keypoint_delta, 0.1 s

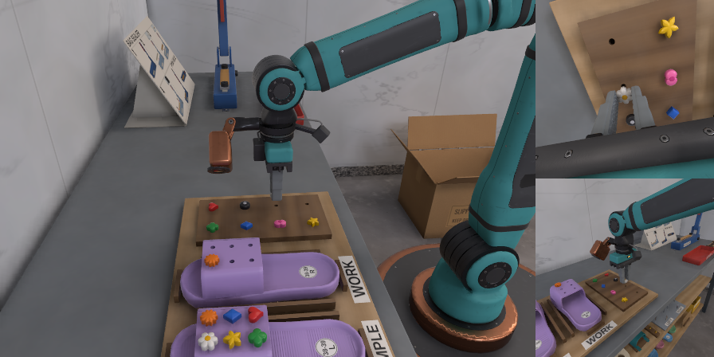R 17 444 711, 0 100 0, 9 0 -100, 20. Camera 512, 0 50 86, 100 0 0

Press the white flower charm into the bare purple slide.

R484463470502500480499500520
